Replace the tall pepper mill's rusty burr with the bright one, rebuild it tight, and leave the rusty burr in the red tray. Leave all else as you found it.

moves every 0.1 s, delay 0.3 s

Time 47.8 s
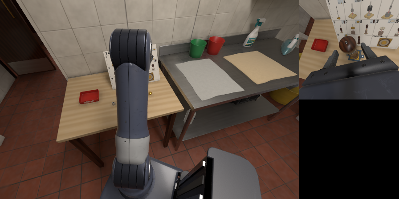C549 R473628429456571555578501562074e494540325

hold
hold
R501499499500500500460
R501499499500500500460
R500499500500500500460
R499500500500500500460
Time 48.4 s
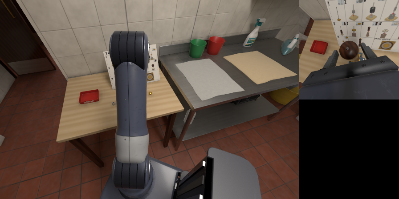C549 R470630432456571555578500563074e493543328

R499500499500500500460
R500500499500500500490
R500500499500500500490
R500500499500500500490
hold
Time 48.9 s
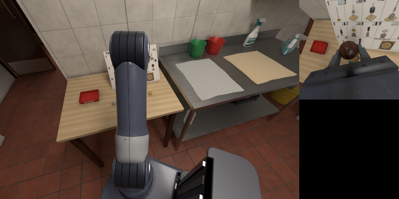C549 R470630432456571555578500563053e493543328

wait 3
R500493499
R500485499
R500474500
R500467500
R500467499
R500472499
R504480500
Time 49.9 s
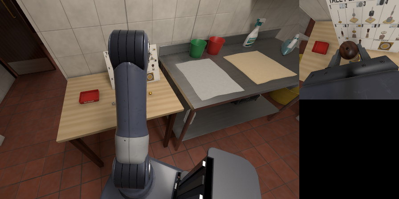C549 R471624432456571555578500562053e493541326

R509488501
R518494503
R527497506
R534499507
R535500507
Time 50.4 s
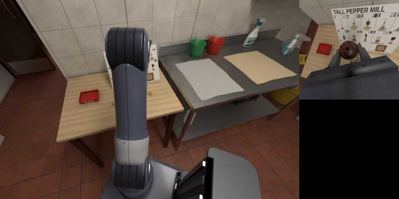C549 R473611432456571555578500562053e493538322

R528500506
R519500504
R509499501
hold
hold
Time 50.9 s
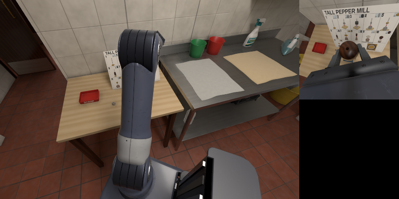C549 R489610436456571555578500563053e499541325

R504509502
R510519505
R516532508
R519539510
R522544512
